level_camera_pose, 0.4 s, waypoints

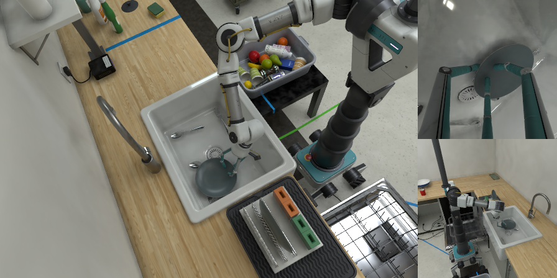R -87 1277 468, -40 89 -22, -77 -45 -45, 33, tips 0 -24 200, 20 11 200, -19 11 199. Base. Camera 1285, -13 89 44, 99 14 0
R478819367460589478423455455033t500500500i500500500m500500500 B500500500

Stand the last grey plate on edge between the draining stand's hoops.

R478819366460589477423454455032t500502500i500500499
